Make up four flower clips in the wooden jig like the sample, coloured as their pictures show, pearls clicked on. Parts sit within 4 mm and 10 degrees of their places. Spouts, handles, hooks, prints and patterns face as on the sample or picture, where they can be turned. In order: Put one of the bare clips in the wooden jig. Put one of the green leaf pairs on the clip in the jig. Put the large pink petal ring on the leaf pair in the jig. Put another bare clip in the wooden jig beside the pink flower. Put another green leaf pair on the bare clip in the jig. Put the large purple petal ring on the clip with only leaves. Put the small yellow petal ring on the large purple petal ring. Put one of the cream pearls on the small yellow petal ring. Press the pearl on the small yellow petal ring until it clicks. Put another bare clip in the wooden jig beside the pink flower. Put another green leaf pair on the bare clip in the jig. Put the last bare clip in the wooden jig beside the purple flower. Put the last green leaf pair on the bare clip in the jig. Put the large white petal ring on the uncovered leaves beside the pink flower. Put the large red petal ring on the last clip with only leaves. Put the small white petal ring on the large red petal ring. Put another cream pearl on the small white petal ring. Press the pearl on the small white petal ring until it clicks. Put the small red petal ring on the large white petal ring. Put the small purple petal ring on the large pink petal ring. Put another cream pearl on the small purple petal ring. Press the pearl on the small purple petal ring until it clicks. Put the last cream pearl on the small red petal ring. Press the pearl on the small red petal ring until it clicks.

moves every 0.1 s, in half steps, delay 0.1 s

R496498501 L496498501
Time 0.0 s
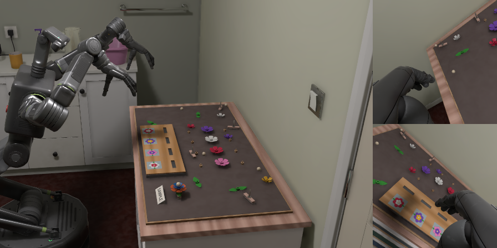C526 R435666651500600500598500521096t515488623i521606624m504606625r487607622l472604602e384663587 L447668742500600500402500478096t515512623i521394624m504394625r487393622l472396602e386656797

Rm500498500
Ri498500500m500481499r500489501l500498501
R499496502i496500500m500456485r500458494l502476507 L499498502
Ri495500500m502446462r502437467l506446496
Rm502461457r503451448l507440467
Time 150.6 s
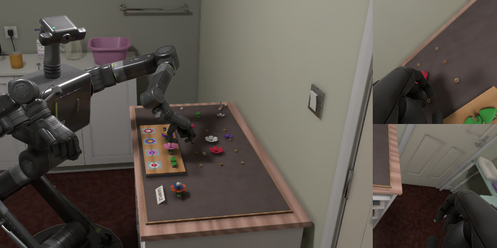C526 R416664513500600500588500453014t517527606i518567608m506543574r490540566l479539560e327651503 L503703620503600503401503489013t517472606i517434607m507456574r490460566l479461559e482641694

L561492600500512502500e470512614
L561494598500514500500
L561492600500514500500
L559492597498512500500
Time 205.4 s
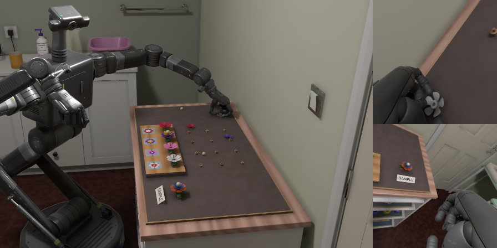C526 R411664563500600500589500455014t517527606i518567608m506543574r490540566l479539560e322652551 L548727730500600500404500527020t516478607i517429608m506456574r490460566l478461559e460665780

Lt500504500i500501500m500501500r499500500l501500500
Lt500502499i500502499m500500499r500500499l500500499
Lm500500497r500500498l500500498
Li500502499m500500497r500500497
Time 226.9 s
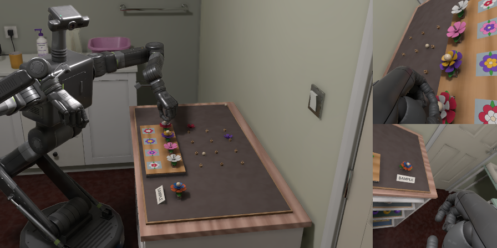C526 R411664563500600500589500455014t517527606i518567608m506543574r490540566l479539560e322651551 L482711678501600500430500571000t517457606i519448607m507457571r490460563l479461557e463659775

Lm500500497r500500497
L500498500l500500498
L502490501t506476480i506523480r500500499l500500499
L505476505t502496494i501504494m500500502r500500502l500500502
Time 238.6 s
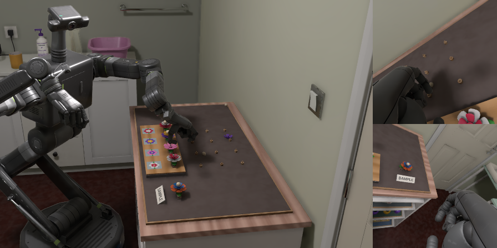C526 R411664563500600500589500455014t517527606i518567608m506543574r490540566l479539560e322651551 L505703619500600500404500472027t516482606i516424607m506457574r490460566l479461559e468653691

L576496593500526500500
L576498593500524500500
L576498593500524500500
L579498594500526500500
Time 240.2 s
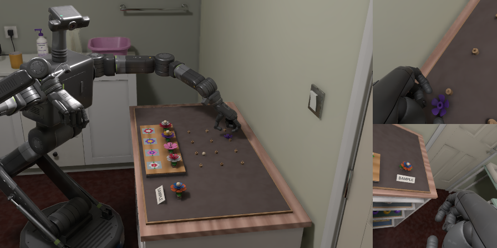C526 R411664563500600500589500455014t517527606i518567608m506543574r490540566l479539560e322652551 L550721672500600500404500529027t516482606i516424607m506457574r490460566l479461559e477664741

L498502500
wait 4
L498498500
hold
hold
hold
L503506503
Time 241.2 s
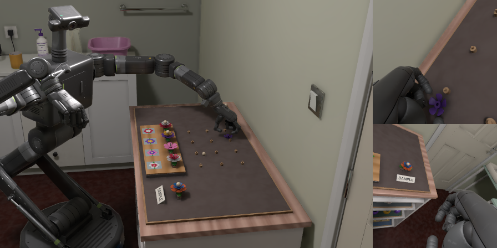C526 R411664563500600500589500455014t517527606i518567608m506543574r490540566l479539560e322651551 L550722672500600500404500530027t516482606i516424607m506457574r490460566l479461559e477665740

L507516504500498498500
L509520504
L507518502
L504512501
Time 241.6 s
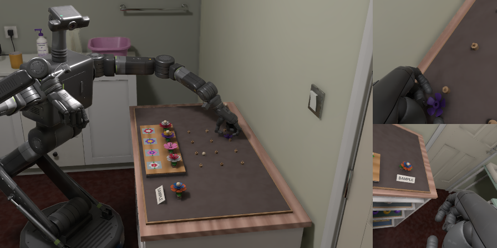C526 R411664563500600500589500455014t517527606i518567608m506543574r490540566l479539560e322651551 L552725672500600500404500529027t516482606i516424607m506457574r490460566l479461559e477666739

L500508502
L499504502
hold
hold
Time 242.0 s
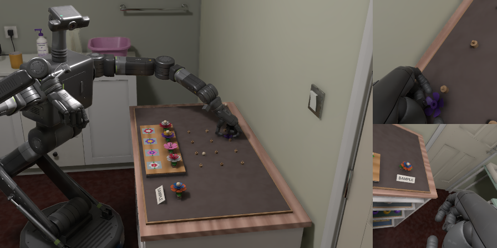C526 R411664563500600500589500455014t517527606i518567608m506543574r490540566l479539560e322651551 L552727672500600500404500529027t516482606i516424607m506457574r490460566l479461559e477667739

hold
Lt501494500i501505500
Lt501490500i501510500
Lt500498500i500502500m500500499r500500499l500500499
Lt500501499i500499499m500500497r500500497l500500498
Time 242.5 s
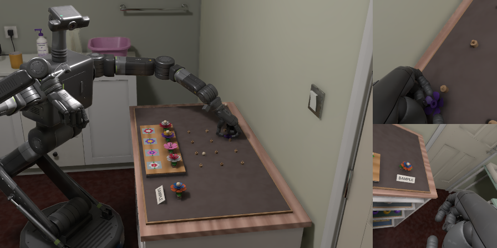C526 R411664563500600500589500455014t517527606i518567608m506543574r490540566l479539560e322651551 L552727672500600500404500529019t517476607i517429608m506457574r490460566l479461559e477667739

Lt500500499i500500499l500500498
Lm500500497r500500497l500499498
Lr500499498l500499498
Lt500498500i500502500m500500498
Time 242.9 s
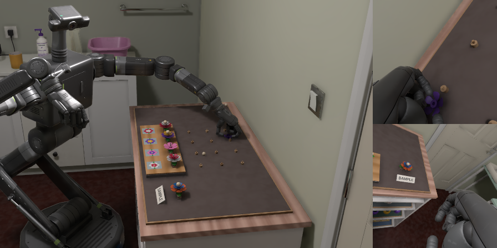C526 R411664563500600500589500455014t517527606i518567608m506543574r490540566l479539560e322651551 L552727672500600500404500529019t517477606i517429607m506457570r491460562l479460556e477667739

Lr499499499
L500496502
L500484502
L499466502
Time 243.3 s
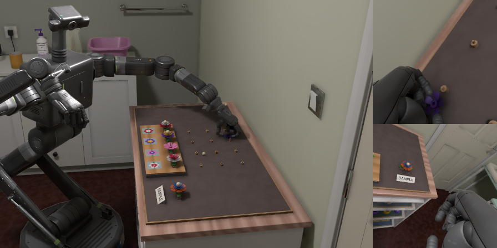C526 R411664563500600500589500455014t517527606i518567608m506543574r490540566l479539560e322652551 L552726672500600500404500529019t517476606i517429607m506457569r490459561l478460556e477667739

L496442501500504500500
L493422498500508500500
L473410484498514499500
L451412469498516499500
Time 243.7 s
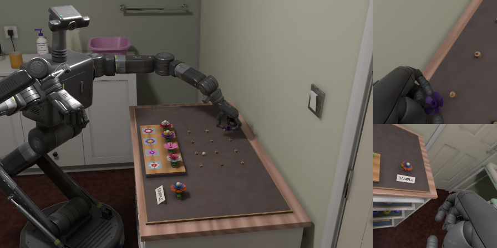C526 R411664563500600500589500455014t517527606i518567608m506543574r490540566l479539560e322651551 L550713671501600499406501534019t517476606i517429607m506457569r490459561l478460556e477661741

L427432452500518498500
L409456440500520500500
L400480434500520500500
L397492432498520499500
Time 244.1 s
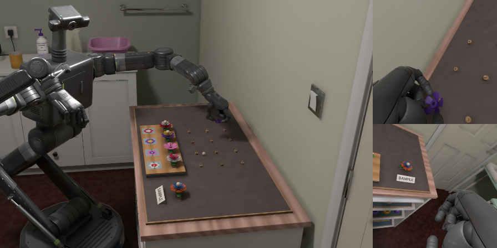C526 R411664563500600500589500455014t517527606i518567608m506543574r490540566l479539560e322651551 L534703660502600499411502545019t517476606i517429607m506457569r490459561l478460556e477657743

L397498432498520499500
L395498433498520499500
L398498434500518500500
L397498432500518500500
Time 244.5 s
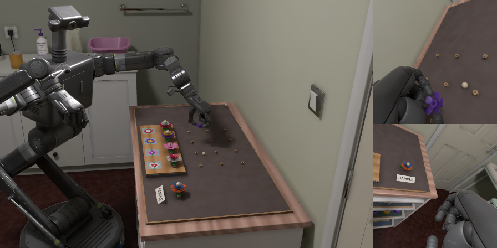C526 R411664563500600500589500455014t517527606i518567608m506543574r490540566l479539560e322651551 L514703646503600498418504557019t517476606i517429607m506457569r490459561l478460556e477656739

L402500435500518500500
L405504439498518499500
L417512448498516499500
L435518460498512500500
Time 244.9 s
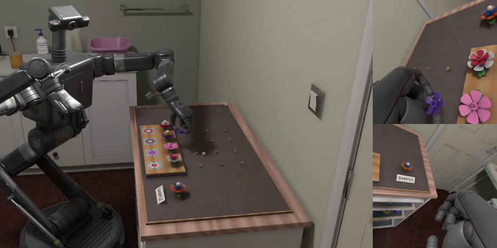C526 R411664563500600500589500455014t517527606i518567608m506543574r490540566l479539560e322651551 L495704633504600497425505566019t517476606i517429607m506457569r490459561l478460556e478656731

L457522474500508500500
L474522486500506500500
L488514495
hold
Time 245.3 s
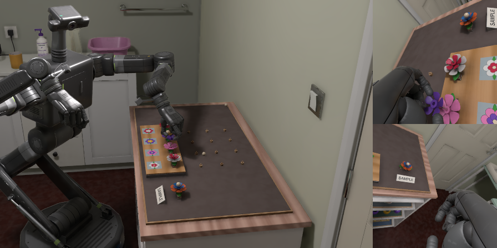C526 R411664563500600500589500455014t517527606i518567608m506543574r490540566l479539560e322651551 L489708629504600497428505569019t517476606i517429607m506457569r490459561l478460556e478658727

hold
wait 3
L501498504
hold
hold
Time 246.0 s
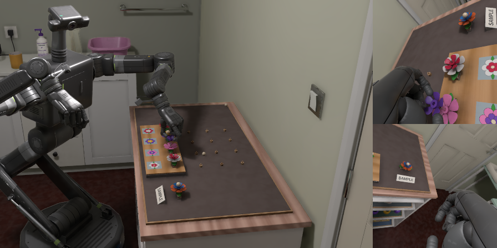C526 R411664563500600500589500455014t517527606i518567608m506543574r490540566l479539560e322651551 L489708629503600497428505569019t517476606i517429607m506457569r490459561l478460556e478658727

hold
L497500503
L495504505498498499500
L495508505
L499510504
L499510502498500499500
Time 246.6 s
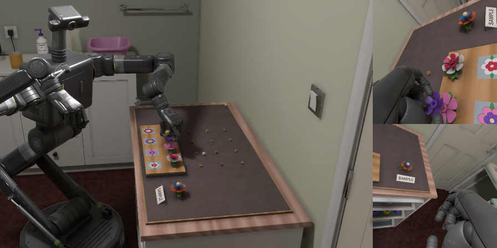C526 R411664563500600500589500455014t517527606i518567608m506543574r490540566l479539560e322651551 L489710629504600496428506569019t517476606i517429607m506457569r490459561l478460556e478659728

L500510502
L499510502
L499510502
L499510502
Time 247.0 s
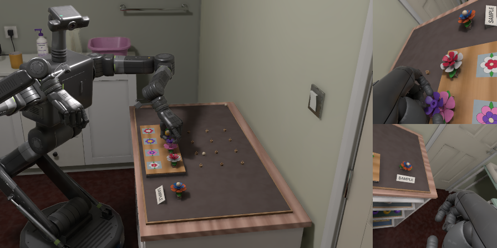C526 R411664563500600500589500455014t517527606i518567608m506543574r490540566l479539560e322651551 L489712629505600495428507569019t517476606i517429607m506457569r490459561l478460556e478661728

L499508502
L500508502
L500508502
L500506502
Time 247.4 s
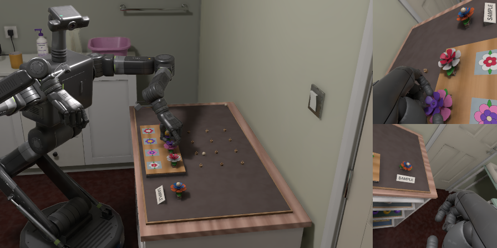C526 R411664563500600500589500455014t517527606i518567608m506543574r490540566l479539560e322651551 L489714629505600495428507569019t517476606i517429607m506457569r490459561l478460556e478662728

L499502502
hold
hold
hold
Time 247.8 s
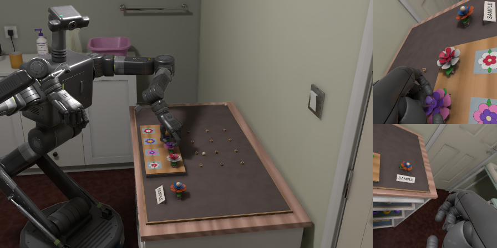C526 R411664563500600500589500455014t517527606i518567608m506543574r490540566l479539560e322651551 L489715629505600495428507569019t517476606i517429607m506457569r490459561l478460556e478662728

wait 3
L499496502t500499500i500501500
Lt500501500i500499500
Lt500502500i500498500
Lt500503500i500498500
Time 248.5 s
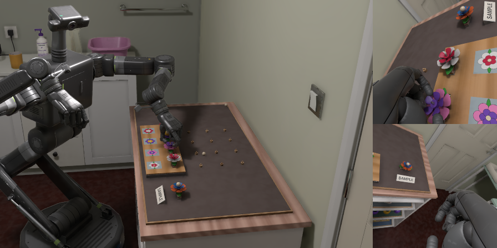C526 R411664563500600500589500455014t517527606i518567608m506543574r490540566l479539560e322651551 L489715629505600495428507569020t517477606i517428608m506457569r490459561l478460556e478662728

Lt500504500i500497500m500500501r500500501
Lt499504500i499497500m500500503r500500502l500500502
Lm500500504
L501490504m500500504r500500502
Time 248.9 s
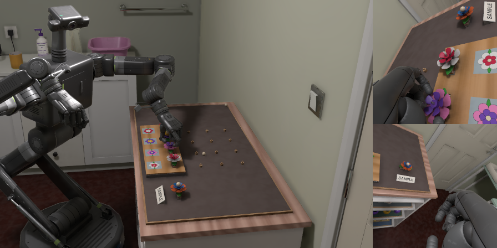C526 R411664563500600500589500455014t517527606i518567608m506543574r490540566l479539560e322651551 L489715629505600495428507569026t516482606i516425608m506457571r490459563l478460557e478662728

L501476506r500500502l500500501
L509458518500496500500
L517448537500492500500l501500501
L530450563500488500500r500501501
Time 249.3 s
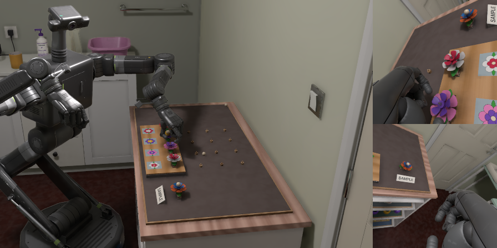C526 R411664563500600501589500455014t517527606i518567608m506543574r490540566l479539560e322651551 L490709632505600495426507567027t516482606i516424608m506457574r490459565l478460558e478659731

L542460587500484502500
L550476603500482502500l500501501e488484585
L553486608500480502500
L553494608502480501500
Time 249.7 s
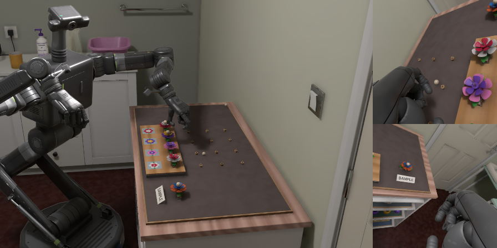C526 R411664563500600500589500455014t517527606i518567608m506543574r490540566l479539560e322651551 L500703651505600496419506558027t516482606i516424608m506457574r490460566l478461559e476656747

L553498608502480501500
L554498610500480502500
L553498608500480502500
L553498608500480500500
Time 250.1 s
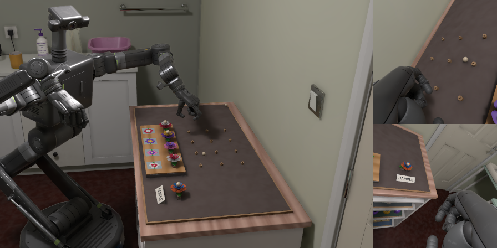C526 R411664563500600501589500455014t517527606i518567608m506543574r490540566l479539560e322652551 L510703672504600497411505546027t516482606i516424608m506457574r490460566l478461560e470657763

L554498610502480500500
L553498608500480502500
L553498608500480502500e465496552
L553498608500480502500e466498547
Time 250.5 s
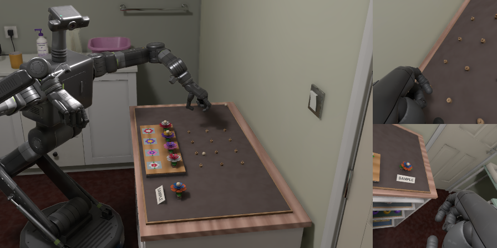C526 R411664563500600500589500455014t517527606i518567608m506543574r490540566l479539560e322651551 L521703694503600497406504533027t516482606i516424608m506457574r490460566l478461560e463658776

L553496608502480500500
L553500608502480501500
L555498606500480502500
L555498608500478502500
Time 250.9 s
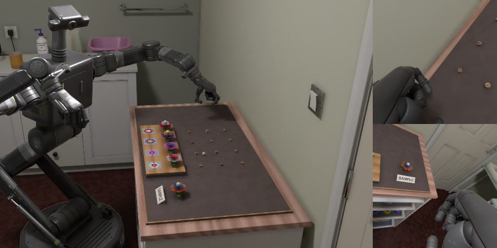C526 R411664563500600500589500455014t517527606i518567608m506543574r490540566l479539560e322651551 L532703715502600499402502520027t516482606i516424608m506457574r490460566l478461560e457659783

L553498607500480500500
L553498607502480500500
L553498608502480500500
L553500607500480500500
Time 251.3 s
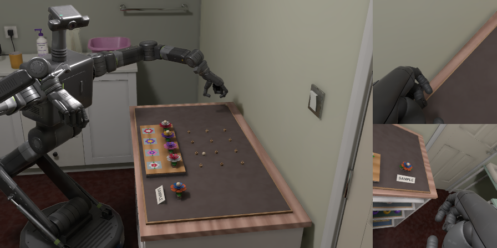C526 R411664563500600500589500455014t517527606i518567608m506543574r490540566l479539560e322651551 L543703736501600499400502506027t516482606i516424608m506457574r490460566l478461560e454660786

L553506608500480502500
L549520601500480502500e507498494
L544538588502480500500
L533554568502482500500
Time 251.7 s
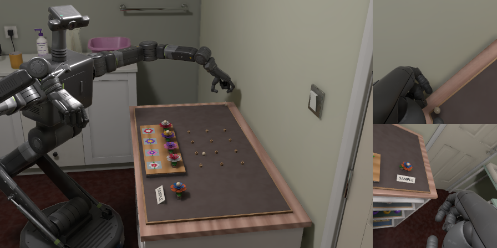C526 R411664563500600500589500455014t517527606i518567608m506543574r490540566l479539560e322651551 L553707757500600499400500493027t516482606i516424608m506457574r490460566l478461560e455660786

L520564540502486500500
L511560518502490500500
L503546505502494500500
L498528500500496500500
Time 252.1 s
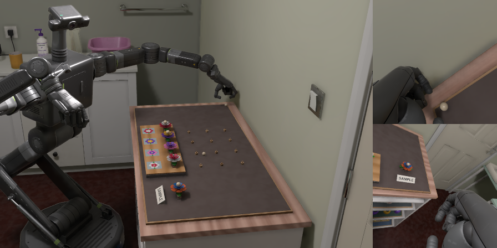C526 R411664563500600500589500455014t517527606i518567608m506543574r490540566l479539560e322651551 L556719763500600500401500485027t516482606i516424608m506457574r490460566l478461560e457663784

hold
hold
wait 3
L500498498
L499498496
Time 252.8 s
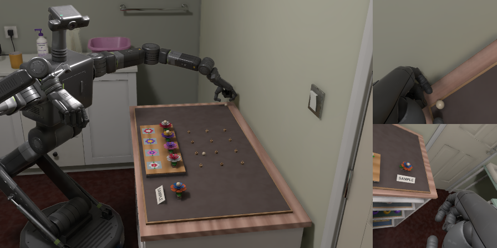C526 R411664563500600500589500455014t517527606i518567608m506543574r490540566l479539560e322651551 L556721763500600500401500484027t516482606i516424608m506457574r490460566l478461560e457664784

hold
L498496499
hold
hold
L502506501t500498500i500503500
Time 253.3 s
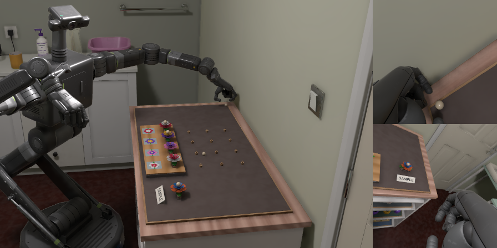C526 R411664563500600500589500455014t517527606i518567608m506543574r490540566l479539560e322651551 L556721762500600500401500484027t516482606i516424608m506457574r490460566l478461560e457664784

L505516505t501496500i501505500
L508522506t501496500i501505500
L507520504500500498500t501497500i501505500
L505516503i500505500
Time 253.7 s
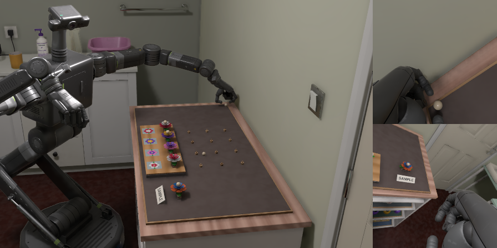C526 R411664563500600500589500455014t517527606i518567608m506543574r490540566l479539560e322651551 L557725763500600500401500484020t517478606i517430608m506457574r490460566l478461560e458665782

L500514502t500499500i500503500
L500510502t500497500
L500506500t500496500
Lt500499500i500502500
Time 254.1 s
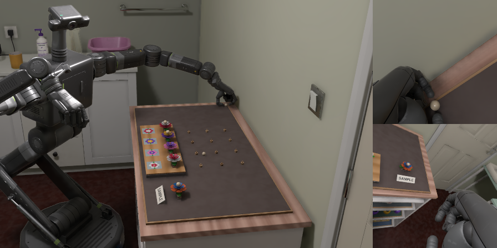C526 R411664563500600500589500455014t517527606i518567608m506543574r490540566l479539560e322651551 L558727764500600500401500484015t517475606i517433608m506457574r490460566l478461560e459666782

Lt500500499i500503499m500500498r500499498l501500498
Lt500501500i500501500m500500501r500499500l501500500
L498498500t500498500i500501500m500500499r500500499l500500499
Lt501499501i500499501m500500501r500500501l500500501
Lt501499500i500499500
Lt500498500i500503500r500500501
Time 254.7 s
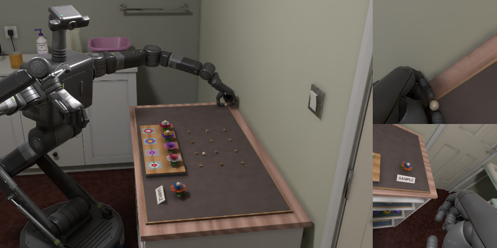C526 R411664563500600500589500455014t517527606i518567608m506543574r490540566l479539560e322651551 L558728763500600500401500484013t517473606i518434608m506457574r490460566l479461559e459666782

Lt500495500i500505500
hold
Lt500496500i500505500
Li501505500
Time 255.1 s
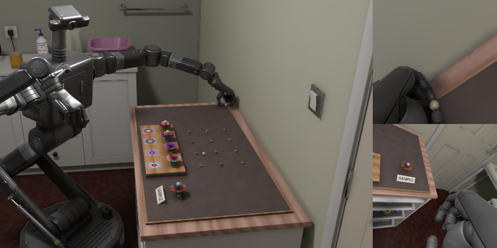C526 R411664563500600500589500455014t517527606i518567608m506543574r490540566l479539560e322651551 L558728764500600500401500484006t517469607i518439608m506457574r490460566l479461560e458666782

Lt500498500i501505500
Lt500501499i500501499
Lt500498498i500503497m500500499r500500499l500500499
Lt501495497i501505496m500500497r500500497l501500497
